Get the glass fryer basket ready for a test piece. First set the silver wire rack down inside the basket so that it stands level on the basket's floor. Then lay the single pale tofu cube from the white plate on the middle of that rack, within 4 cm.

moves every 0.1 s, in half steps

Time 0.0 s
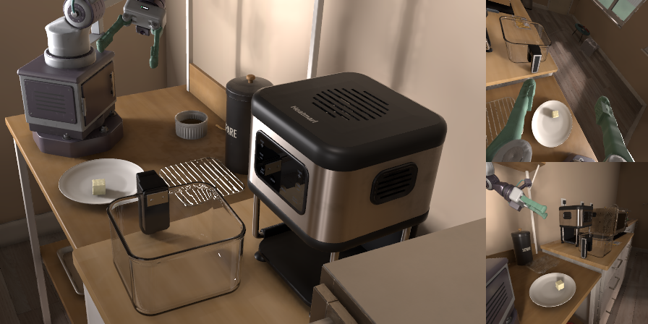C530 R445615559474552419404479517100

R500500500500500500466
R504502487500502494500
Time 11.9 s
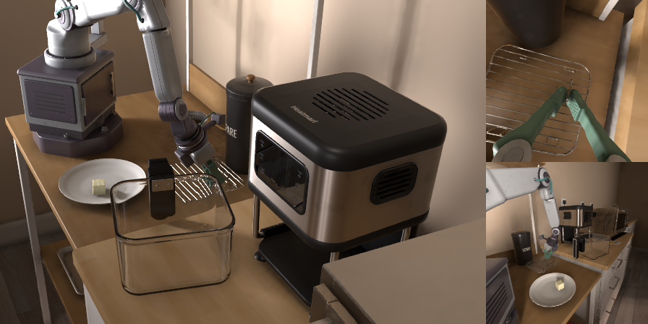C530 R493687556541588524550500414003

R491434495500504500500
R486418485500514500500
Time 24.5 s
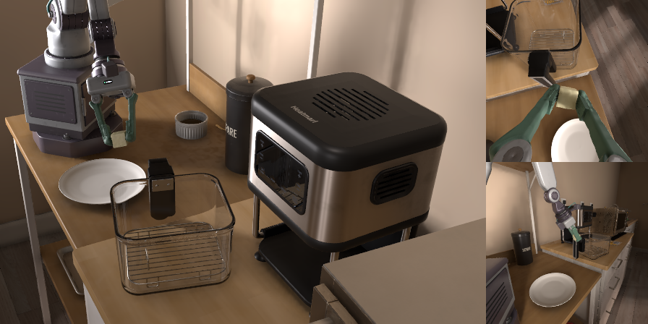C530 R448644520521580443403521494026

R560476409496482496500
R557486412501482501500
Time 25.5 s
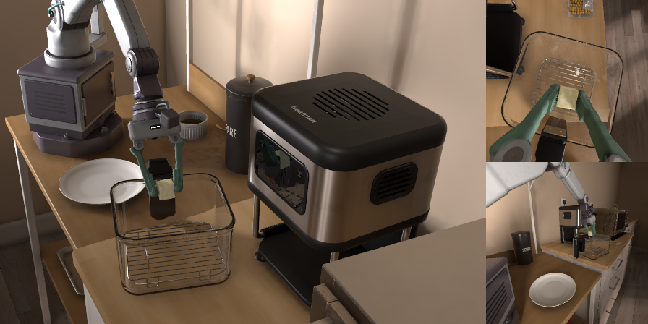C530 R473650481518589458404507473026

R521566465509496514500
R513578477509498511500
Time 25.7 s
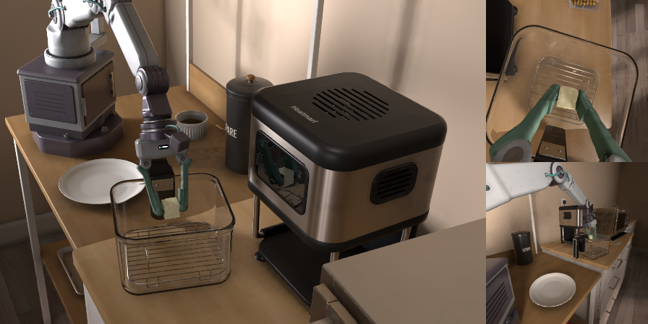C530 R475658478514591462404503473026

R508584488510500509500
R505576494507500507500
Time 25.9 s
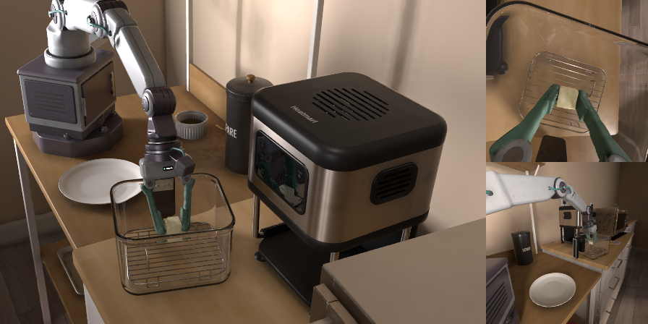C530 R475665477511593465404501473026

R503556497504500504500
R501536499
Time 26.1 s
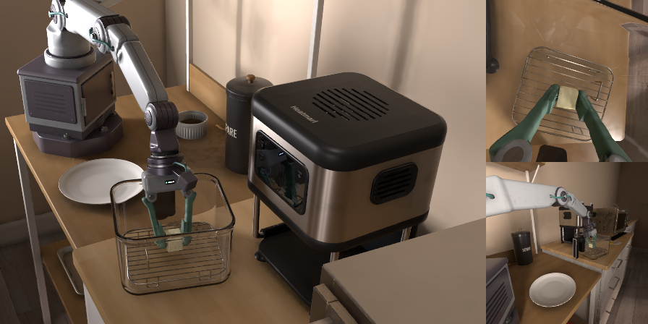C530 R475673477509594467404500473026

R500524500
hold
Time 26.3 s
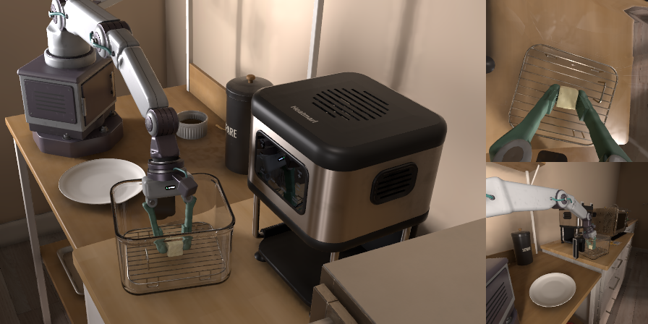C530 R475675477509594467404500473026

R500504500
hold
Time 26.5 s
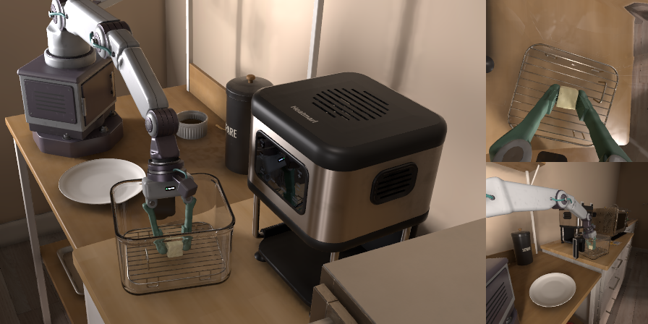C530 R475675477509594467404500473026

hold
R500498500500500500515
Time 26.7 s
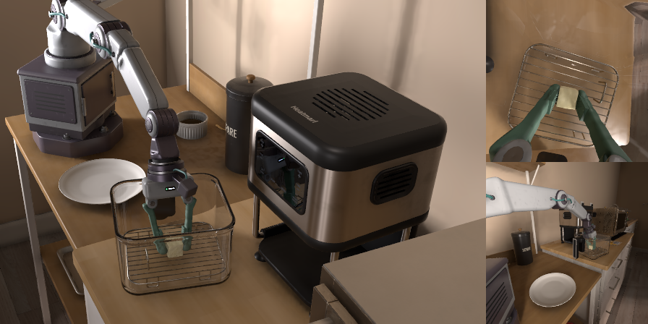C530 R475675477509594467404500473026

hold
hold
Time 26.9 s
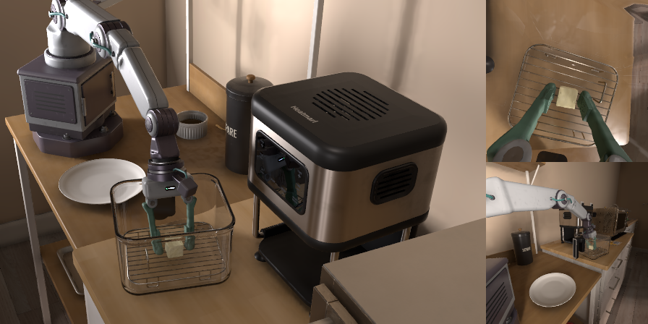C530 R475675477509594467404500473041

hold
hold
R500486500
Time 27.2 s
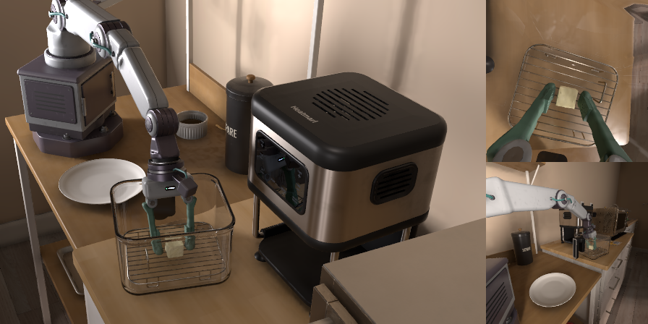C530 R475675477509594467404500473041

R499466501
R499438501496500502500
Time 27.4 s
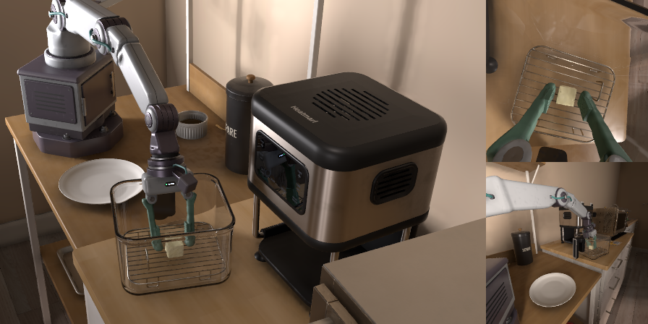C530 R475672477509594467404500473041

R497418500490502505500
R496412502479504511500
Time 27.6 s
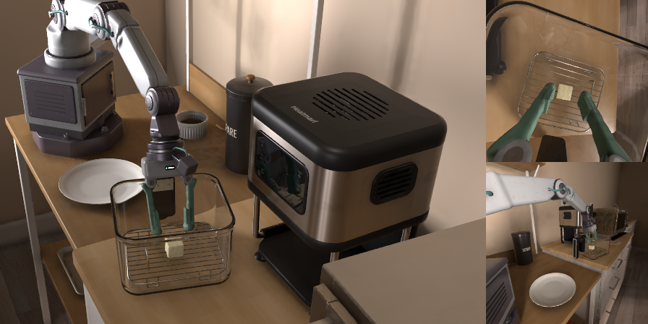C530 R475663477508593463404497473041

R492416506468504515530
R489422512465506509500
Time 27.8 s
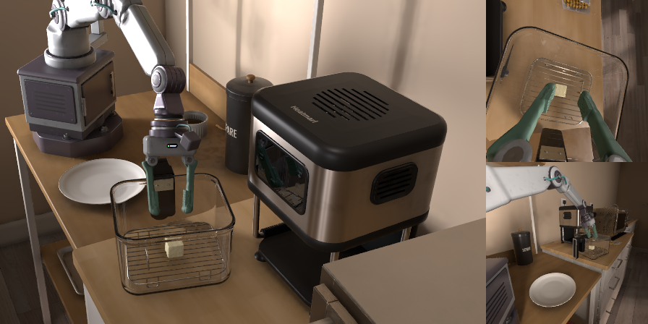C530 R474653478502588452404489475041

R489426515467510500500
R488432519471508490500
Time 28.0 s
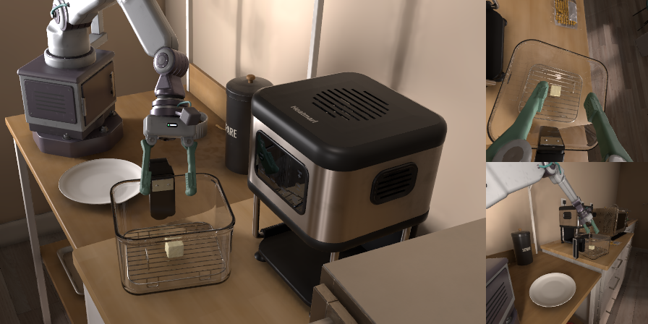C530 R473645479500581442403486480070

R487438521475504483500
R487444523481500483500
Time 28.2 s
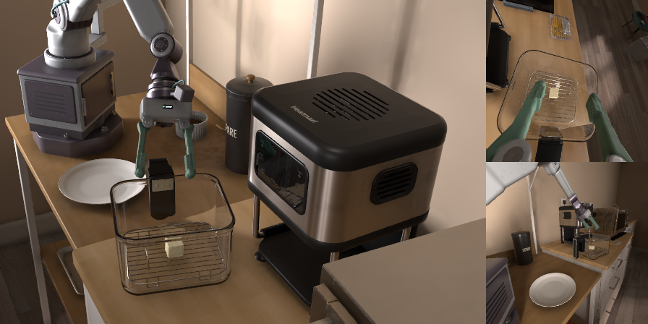C530 R472638482505575434402491482071

R487452523485494484500
R487462523489490488500
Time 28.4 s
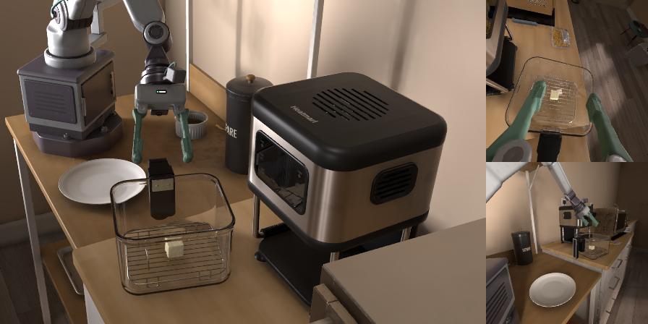C530 R471632484511570430402496480071

R487474523494488492500
R491486519497490495500
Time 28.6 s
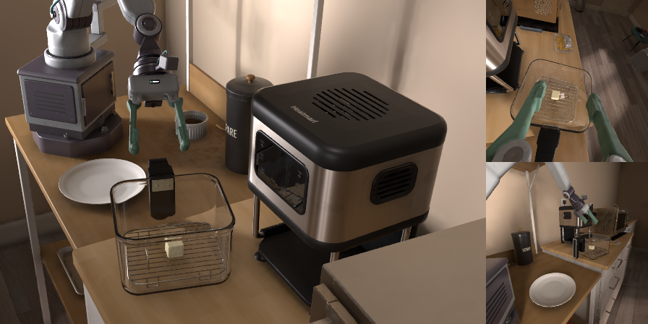C530 R470629487517568429403499476071

R494494513500494497500
R496498507
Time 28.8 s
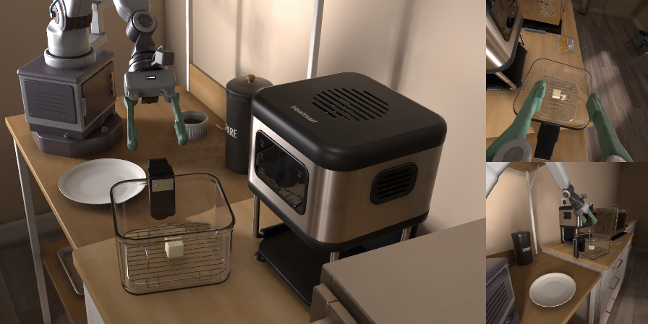C530 R469628489520568429404500473071

hold
hold
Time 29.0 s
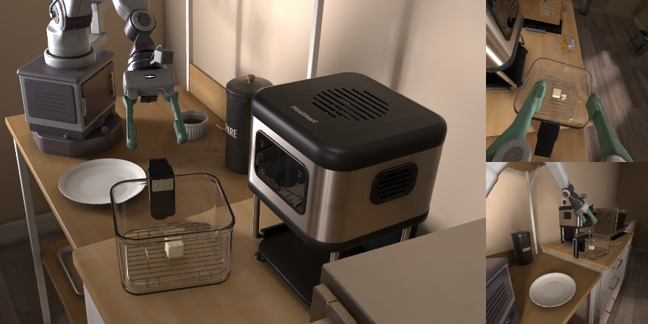C530 R469628489520568429404500473071

R500500500
hold
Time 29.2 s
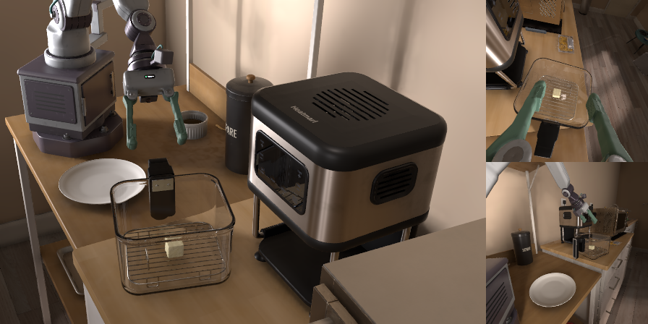C530 R469628489520568429404500473071

hold
hold
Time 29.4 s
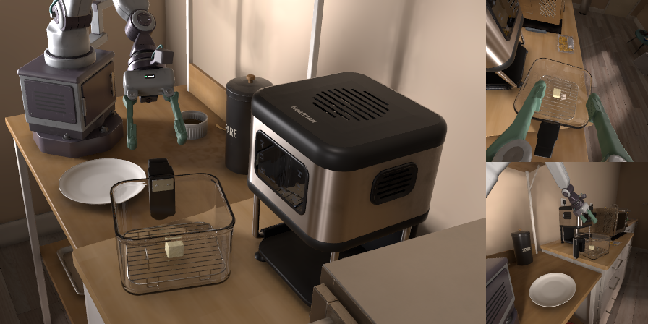C530 R469628489520568429404500473071

hold
hold
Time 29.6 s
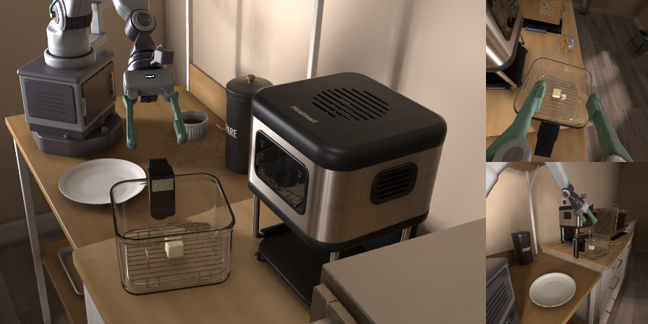C530 R469628489520568429404500473071

done
